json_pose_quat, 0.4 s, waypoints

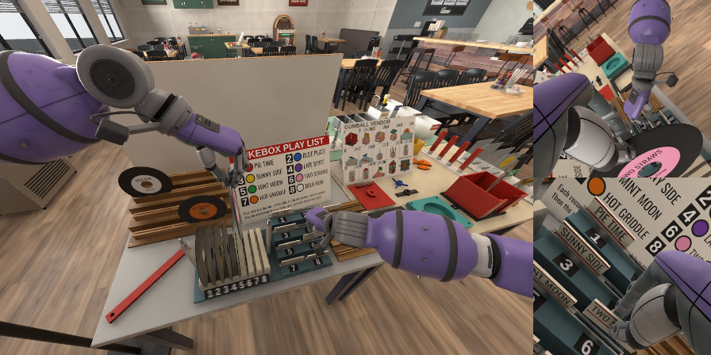R 472 -116 102, 8 -12 -99, 89 47 1, 0, tips 15 40 124, 20 54 126, 4 53 124, -12 50 122. L 397 112 390, 2 -5 -100, -26 97 -5, 0, tips 16 -41 124, 22 -53 126, 4 -53 125, -12 -52 121. Base. Head 6 42. Camera 142 8 640, 73 8 -67, 11 -99 0
{"right": {"position": [0.472, -0.116, 0.102], "rotation": [0.063, 0.516, 0.854, -0.031], "gripper": 0.000, "thumb": [0.015, 0.040, 0.124], "index": [0.020, 0.054, 0.126], "middle": [0.004, 0.053, 0.124], "ring": [-0.012, 0.050, 0.122]}, "left": {"position": [0.397, 0.112, 0.390], "rotation": [0.007, -0.129, 0.991, -0.024], "gripper": 0.000, "thumb": [0.016, -0.041, 0.124], "index": [0.022, -0.053, 0.126], "middle": [0.004, -0.053, 0.125], "ring": [-0.012, -0.052, 0.121]}, "base": [0.000, 0.000, 0.000], "head": [0.107, 0.739]}

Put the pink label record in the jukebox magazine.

{"right": {"thumb": [0.016, 0.054, 0.119], "index": [0.021, 0.045, 0.123], "middle": [0.004, 0.051, 0.123], "ring": [-0.013, 0.049, 0.121]}, "left": {"position": [0.395, 0.107, 0.296], "rotation": [0.004, -0.127, 0.992, -0.026], "thumb": [0.016, -0.055, 0.119], "index": [0.020, -0.045, 0.122], "middle": [0.005, -0.050, 0.123], "ring": [-0.012, -0.049, 0.121]}, "head": [0.106, 0.738]}
